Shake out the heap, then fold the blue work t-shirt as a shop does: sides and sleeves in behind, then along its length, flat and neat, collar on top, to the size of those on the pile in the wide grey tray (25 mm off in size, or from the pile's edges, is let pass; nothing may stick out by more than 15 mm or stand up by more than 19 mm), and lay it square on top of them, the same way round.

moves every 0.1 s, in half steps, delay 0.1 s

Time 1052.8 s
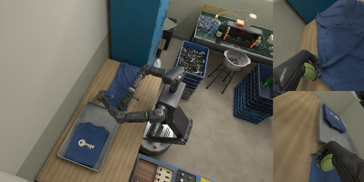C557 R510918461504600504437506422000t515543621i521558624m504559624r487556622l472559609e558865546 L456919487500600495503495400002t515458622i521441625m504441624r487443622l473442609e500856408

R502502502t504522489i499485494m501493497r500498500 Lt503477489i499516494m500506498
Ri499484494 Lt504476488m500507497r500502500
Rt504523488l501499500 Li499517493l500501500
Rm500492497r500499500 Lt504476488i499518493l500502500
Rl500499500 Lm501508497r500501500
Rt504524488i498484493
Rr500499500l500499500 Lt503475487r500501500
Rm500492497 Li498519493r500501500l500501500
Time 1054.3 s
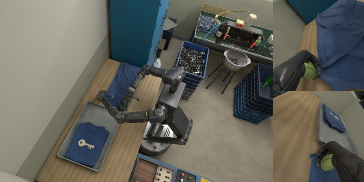C557 R510918461504600504437506422000t515543622i522557625m504558625r487552622l472554609e558865546 L456919487500600495503495400000t514457622i519442625m504443625r487448622l472446609e500856408

R502504502 Lm500509496
Ri500482492m501491496 L502504500498500500500r500501500l500501500
hold
hold
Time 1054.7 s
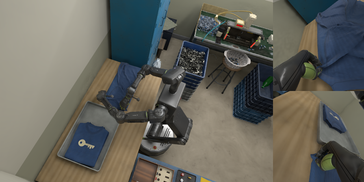C557 R510918461504600504437506422000t515543622i522557625m504558625r487552622l472554609e558865546 L455919487500600495503495400000t515458622i521442626m503443625r487449622l472447609e500856408

Rm500490496 Lt504472486
hold
L504502499m501509496
R505492503498500502500 L504490499500500500500
R505474505497500505500l500499500 L502472502504502501500i498521491
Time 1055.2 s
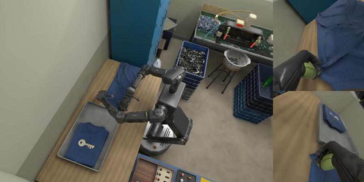C557 R510918461503600504437505422000t516543622i524556625m504558625r487552622l472554609e558865546 L456918487500600495503495400000t515457623i521442626m504443625r487449622l472447609e500856408

R503460508495500505500 L501458504506502501500r500501500
R501456508495500505500 L503452506506500501500
R501456504 L500452502m501510496
R500456498 L497452494502500500500
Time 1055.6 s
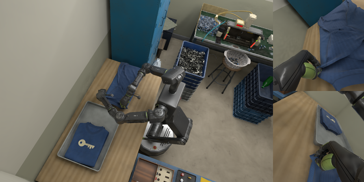C557 R510909462500600501437501422000t515544622i524556625m504558625r487552622l472553609e559862549 L455909487499600499502499400000t514457623i516441626m504443625r487450622l472447609e499853405

R497456496 L496454491
R497456494 L496456491l500501500
R497456494 L497456492
R497456496 L497454492t505472485
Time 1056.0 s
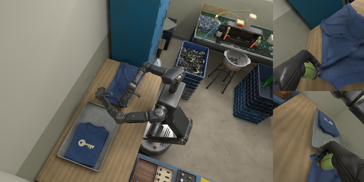C557 R508900461500600501437501422000t515544622i524556625m504558625r487552622l472553609e557857549 L454900485500600499502499400000t514457623i516442626m504443625r487450622l472448609e499849404

R500468498 L499468494
L502486498
hold
hold
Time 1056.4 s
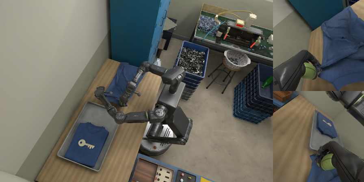C557 R508896461500600501437501422000t515544622i524556625m504558625r487552622l472553609e556855548 L453896485500600499502499400000t514457623i516442626m504443625r487450622l472448609e499847403

hold
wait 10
B500501500
B502509500
B506523500
